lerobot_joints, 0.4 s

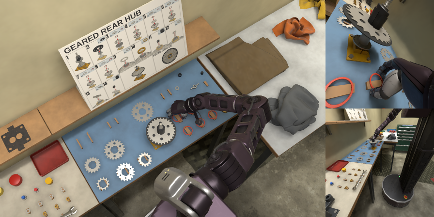R joints 27 66 -69 82 112 -19 -58, 412 -322 815, 2 2 -100, 77 64 2, 37, tips 13 14 105, 20 65 105, 5 63 105, -8 34 53, -18 33 48. Torso joints 784. Base. Camera 14 114 2256, 30 -26 -92, -67 -74 -1
{"j1.pos": 27.3, "j2.pos": 65.6, "j3.pos": -68.7, "j4.pos": 81.6, "j5.pos": 111.7, "j6.pos": -19.1, "j7.pos": -57.9, "grip.pos": 47, "thumb_x.pos": 13.0, "thumb_y.pos": 14.0, "thumb_z.pos": 104.7, "index_x.pos": 19.8, "index_y.pos": 64.8, "index_z.pos": 105.3, "middle_x.pos": 5.3, "middle_y.pos": 63.3, "middle_z.pos": 105.4, "ring_x.pos": -8.3, "ring_y.pos": 33.5, "ring_z.pos": 53.0, "little_x.pos": -18.2, "little_y.pos": 33.3, "little_z.pos": 47.5, "t1.pos": 784.4, "forward.pos": 0.0, "left.pos": 0.0, "turn_left.pos": 0.0}

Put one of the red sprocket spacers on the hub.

{"j1.pos": 28.9, "j2.pos": 67.9, "j3.pos": -69.6, "j4.pos": 84.7, "j5.pos": 109.7, "j6.pos": -19.6, "j7.pos": -54.6, "grip.pos": 28, "thumb_x.pos": 13.0, "thumb_y.pos": 17.8, "thumb_z.pos": 104.5, "index_x.pos": 19.5, "index_y.pos": 62.2, "index_z.pos": 105.2, "middle_x.pos": 5.3, "middle_y.pos": 59.6, "middle_z.pos": 104.4, "ring_x.pos": -8.3, "ring_y.pos": 34.5, "ring_z.pos": 51.0, "little_x.pos": -18.1, "little_y.pos": 33.2, "little_z.pos": 46.6, "t1.pos": 784.4, "forward.pos": 0.0, "left.pos": 0.0, "turn_left.pos": 0.0}
